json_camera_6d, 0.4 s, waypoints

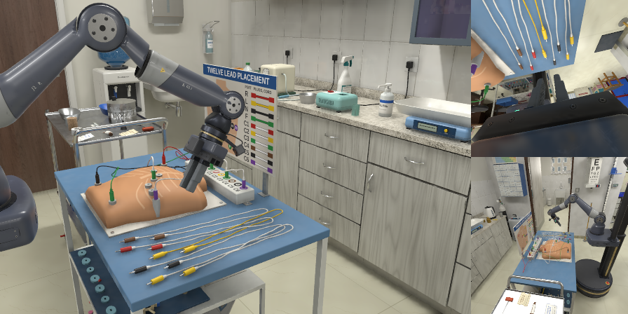R -117 70 990, -44 90 -6, 61 25 -75, 21. Base. Camera 563, -1 -95 -32
{"arm": {"position": [-0.117, 0.070, 0.990], "rotation": [0.656, 0.364, 0.661, 0.614, 0.251, -0.748], "gripper": 0.021}, "base": [0.000, 0.000, 0.000]}

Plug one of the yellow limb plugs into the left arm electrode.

{"arm": {"position": [-0.085, 0.178, 1.040], "rotation": [0.580, 0.509, 0.636, 0.600, 0.261, -0.756], "gripper": 0.021}, "base": [0.000, 0.000, 0.000]}
